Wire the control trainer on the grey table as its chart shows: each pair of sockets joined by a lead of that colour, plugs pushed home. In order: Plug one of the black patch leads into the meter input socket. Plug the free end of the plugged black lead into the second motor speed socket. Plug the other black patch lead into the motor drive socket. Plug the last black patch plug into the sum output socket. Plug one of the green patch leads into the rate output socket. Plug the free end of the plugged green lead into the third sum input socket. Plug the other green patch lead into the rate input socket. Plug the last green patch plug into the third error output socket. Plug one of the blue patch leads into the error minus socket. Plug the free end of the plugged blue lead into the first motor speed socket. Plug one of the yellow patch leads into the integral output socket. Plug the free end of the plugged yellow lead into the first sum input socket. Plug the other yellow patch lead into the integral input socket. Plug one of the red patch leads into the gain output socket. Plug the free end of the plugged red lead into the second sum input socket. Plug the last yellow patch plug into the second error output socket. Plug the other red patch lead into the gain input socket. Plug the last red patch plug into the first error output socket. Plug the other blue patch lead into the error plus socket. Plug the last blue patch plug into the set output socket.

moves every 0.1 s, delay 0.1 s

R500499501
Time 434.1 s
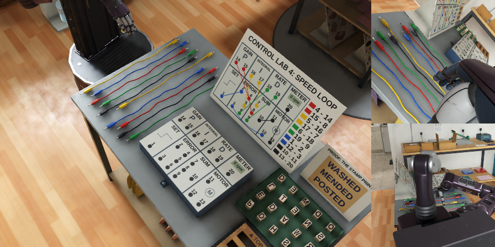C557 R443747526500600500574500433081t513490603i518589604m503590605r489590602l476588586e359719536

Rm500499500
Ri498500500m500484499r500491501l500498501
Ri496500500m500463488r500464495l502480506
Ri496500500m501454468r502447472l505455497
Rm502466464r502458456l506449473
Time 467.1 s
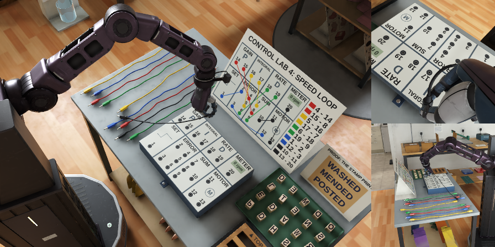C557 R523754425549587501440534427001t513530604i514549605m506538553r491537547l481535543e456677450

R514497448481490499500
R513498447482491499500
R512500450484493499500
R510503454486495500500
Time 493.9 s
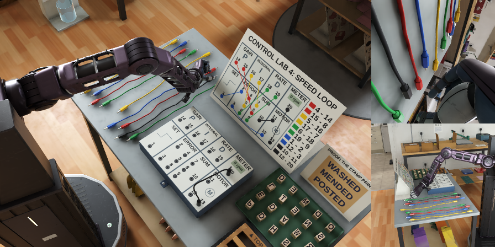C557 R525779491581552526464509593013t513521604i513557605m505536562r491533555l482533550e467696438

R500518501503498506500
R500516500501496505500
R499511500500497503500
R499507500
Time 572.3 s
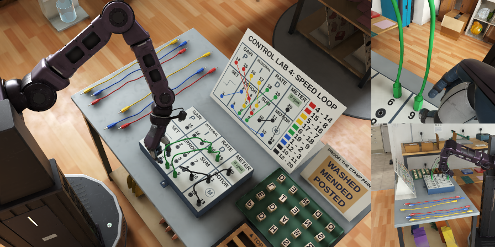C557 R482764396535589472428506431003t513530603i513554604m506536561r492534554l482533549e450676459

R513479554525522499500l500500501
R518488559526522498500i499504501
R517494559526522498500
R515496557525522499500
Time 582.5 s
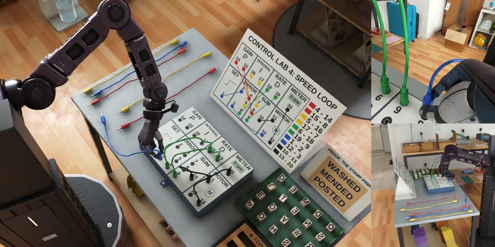C557 R478768399537584460433494426001t513530605i513551606m506537555r491535549l482535544e447685470

Rt500512496i502488496r500501498
Rt501516494i503483494
R499501500501500501500t503528486i506472486r500499500
R500502500502500503500t505538476i508462475r500500501
R500503501503500503500i509463474r500501500
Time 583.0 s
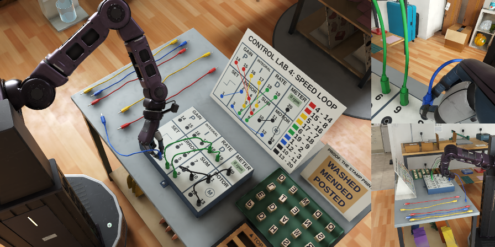C557 R478768399536584460433494426000t514531604i513550606m506537554r491535548l482535543e447684469

R501503501503500503500i509462474m500500499r500501499e504501496
R501506502502500503500
R502508502t504535477
R502509503501500500500
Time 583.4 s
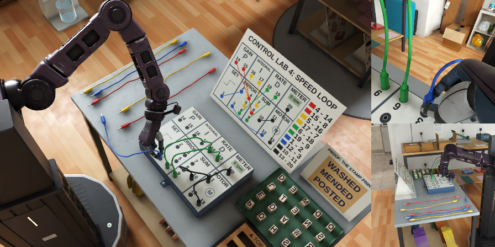C557 R478769399533587463433494426000t514533603i513551606m506537553r492536548l482535543e448685468

R502511503t504534479i510460473
R502512503t503532480i509459472
R501512502t502530481i510457471
R501508501
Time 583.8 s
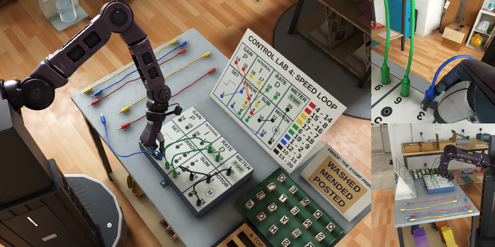C557 R479772400533587463433494426000t517537602i513554606m506537553r492536547l482535543e450687468

Rt499528482
R501506501
hold
hold
R498503499501500500500t499515493i505474490
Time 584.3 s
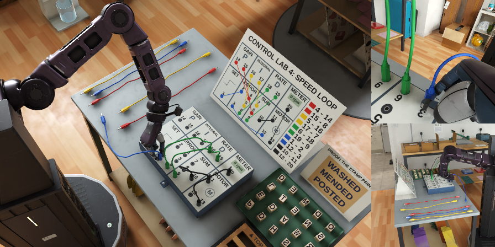C557 R479773400533587463433493426000t517537602i513554606m506537553r492536547l482535543e450687468

R496500497t500499500i500499500
R496500497t500499500i500503500
Rt500498499i500506500
Rt498493500i500507499m500500502r500500501l500500501
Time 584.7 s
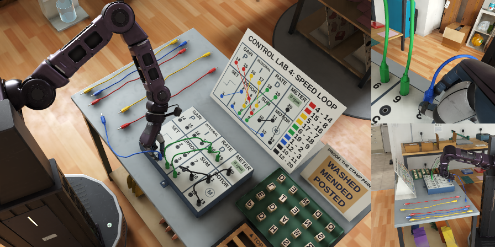C557 R478772400533587463433494426001t518533603i513555606m506537553r492536547l482535543e450687468

Rt496490501i500502500m500500505l500499503
Rt495489501i500499500m500499506r500497504l500499502
R498495501501500501500t497494501m499499506r500497504l501499504
R496487504503501502500t499498501m499500502r500499505
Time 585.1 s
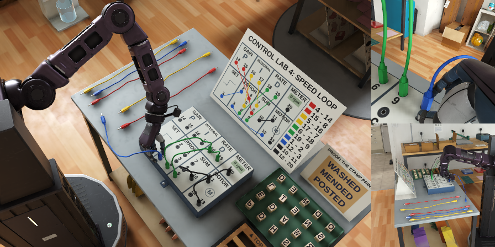C557 R478772399532587463433494426013t514522604i513558606m506537558r492534550l481534546e450687467

R491476509508502506500m500500502l501500503
R484466514514503510500m500500502r500500503
R475465519521503515500l500500501
R467470524527504519500l500500501
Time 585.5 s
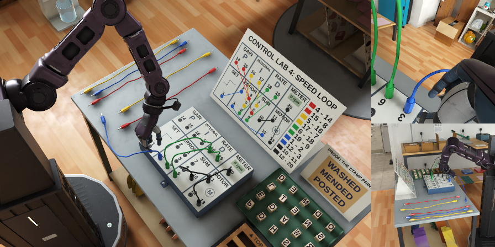C557 R473762405522595476431498428013t513521605i513558606m505536561r492534555l482533549e446674463

R460480529530505521500
R455490534530505522500
R451499536529505522500
R450505538528505523500
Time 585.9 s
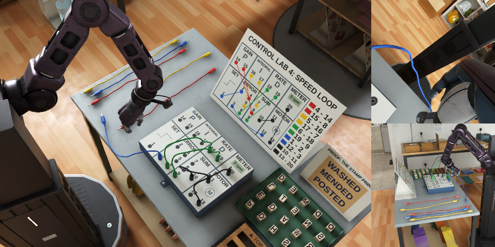C557 R456755419494598517426507433013t513521605i513558606m505536562r492533555l482533550e440655443

R451512538527505524500
R453520536526504524500e534525468
R460528531522503521500
R468535525517502516500
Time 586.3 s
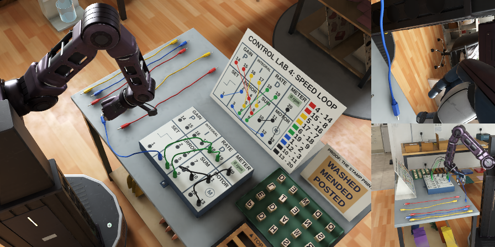C557 R436761435468578553419507441013t513521605i513558606m505536562r492533555l482533550e448657427

R478533518510502510500
R486525510505501505500
R493515504
hold
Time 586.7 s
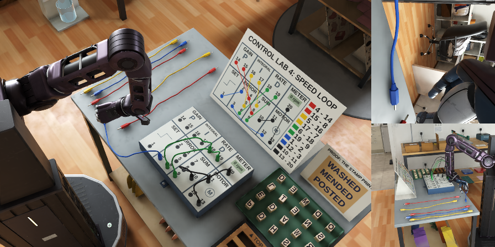C557 R428772442459566564418504443013t513521605i513558606m505536562r492533555l482533550e461674423

hold
hold
R498506501501500501500
R496514502503500502500
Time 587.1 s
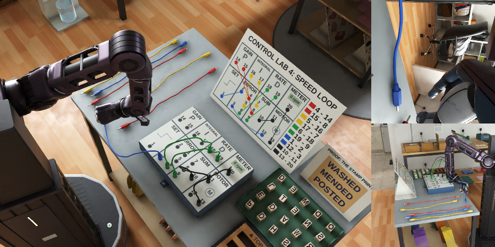C557 R428773442459566564418504443013t513521605i513558606m505536562r492533555l482533550e462675424

R495523504505500503500
R495529504506500504500
R496527502504499503500
R497521501502499501500
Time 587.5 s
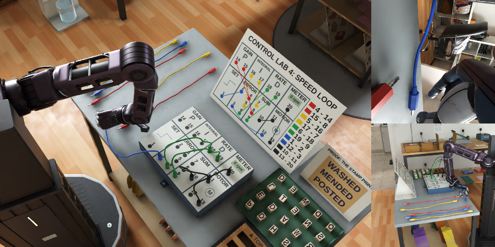C557 R426783443456558568417504444013t513521605i513558606m505536562r492533555l482533550e467686424

R498514500501500500500
R499508500
hold
hold
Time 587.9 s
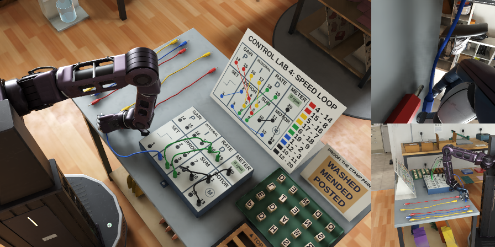C557 R426787443455557569418504443013t513521605i512557606m505536562r492533555l482533550e469693426

R500502501t500501500i501500500
R500501501t500506500i501494500
hold
Rt500506500i501493500
Rt500506499i501491499
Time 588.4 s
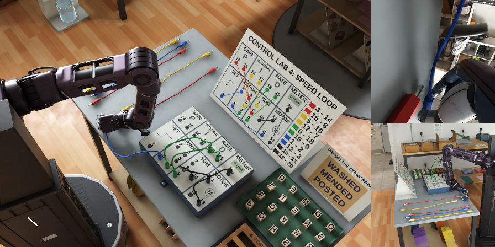C557 R426787443455557569418503443008t513526605i512556606m505536562r492533555l482533550e469693426

Rt500505500i502490499
Rt500505500i502489499
Rt500500499i501492498
Rt500505497i502488496m500500499r500500499
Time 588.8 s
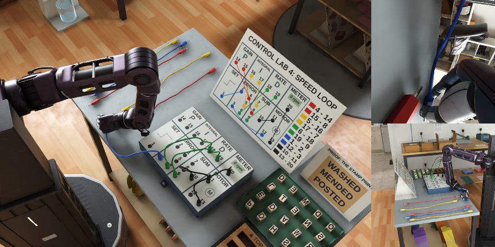C557 R426787443455557569418503443003t513530605i512554607m505536562r492533555l482533550e469693426

Rt501511496i503483494m500500497r500500498l500500498
Rt501514495i503482493r500500497
Ri503483494m500500497l501500498
Rm500500497r500500498l501500498
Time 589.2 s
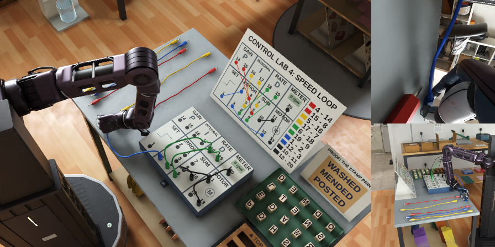C557 R426787443455557569418503443001t513531604i513552606m505536560r492533554l482533548e469693426

Rt502512496r500500498
Rt503511496m500500497r500500498l500500498
hold
Rm500500498r500500498l500500498
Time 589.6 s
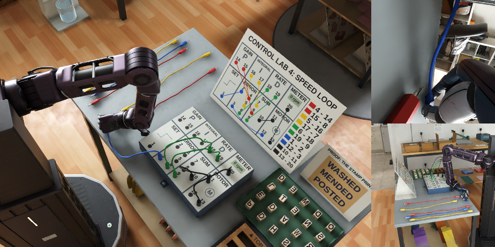C557 R426787443455557569418503443000t512532604i513552606m505537556r492533551l482533546e469693426

R500499501m500500498r500500498
R500494501499500498500
R501487500498499497500
R502480498497498496500t502508498i502489497m500501499r500501499l500501499
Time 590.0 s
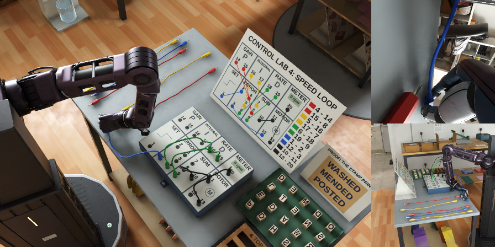C557 R426787443455558568418504443000t513531604i513551606m505537554r492533549l482533544e468692426

R506474495496498494500t502505499i501493498
R510470491494497492500m500500501r500502500l500501500
R514466487493495490500t502508497i501492497m500500501
R519463483491494487500t502510497i501490497r499501500
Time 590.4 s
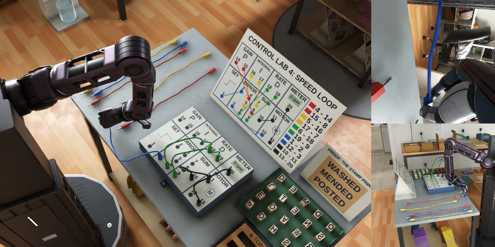C557 R429777441459565563420507440002t513530604i513551606m506537553r492534548l482534544e463678424

R523463478489494485500t502511496i502489496m500500499r499501499l500500499
R526466473487493483500t502512496i502487496
R529470467486492481500t502513495i502486495r500501499
R530476463486492480500e467477530
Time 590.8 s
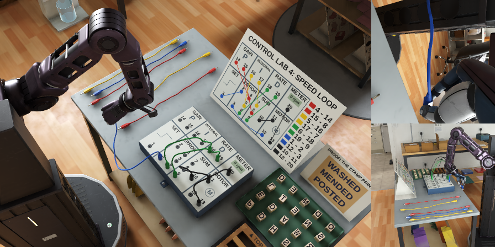C557 R439762431469582548428513432001t513531604i514551606m506537553r491536548l482535543e449658427

R528483460486492479500i502486495l500501500e474490543
R527488457485491479500e483499541
R526492454484491478500m500501499
R526496453484491478500
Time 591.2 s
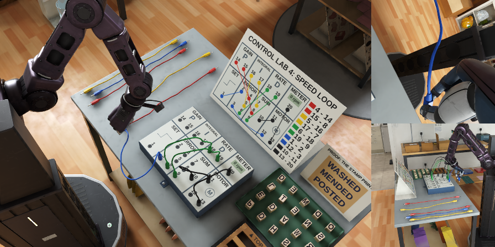C557 R451755414491596527441517421001t513531604i513551606m506537553r491536547l481535543e438652441

R527498453484492478500
R529500454484492478500
R532501457485492479500
R536501459486492480500
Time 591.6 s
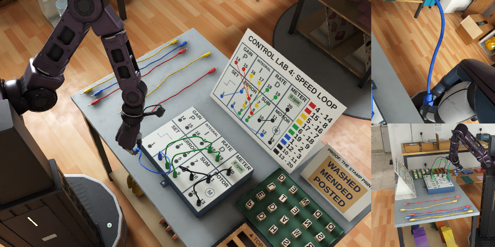C557 R463754394518598506456514411001t513531604i513551606m506538552r491536547l481535543e440655446

R539502463487492481500
R542504467488493483500
R543506472490494485500
R540508477492496488500
